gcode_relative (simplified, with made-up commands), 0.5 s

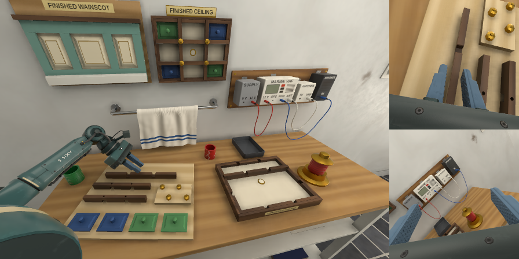R 345 -437 408, 100 4 -7, 1 -92 -40, 110. L 437 406 68, 22 -60 -77, -94 -35 0, 23. Base. Head 21 30. Camera 114 32 500, 81 31 -50, 35 -94 0

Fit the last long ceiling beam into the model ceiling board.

T2 G91 G1 X-3.5 Y-1.5 Z-32.8
